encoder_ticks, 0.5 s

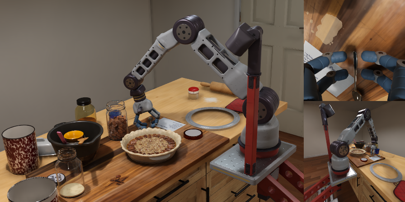R joints -15 41 97 -7 56 -18, 784 117 30, -19 -15 -97, 77 59 -25, 23, tips 18 -19 131, 18 19 131, -18 19 130, -18 -19 130. Torso joints 453. Base. Camera -502 1414 890, 65 -67 -37, -73 -68 -5
1874,2517,3147,1972,2680,1843,23,18,-19,131,18,19,131,-18,19,130,-18,-19,130,453,0,0,2048

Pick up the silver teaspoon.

1901,2416,3251,2037,2544,1773,23,18,-20,131,18,19,131,-18,19,130,-18,-20,130,453,0,0,2048
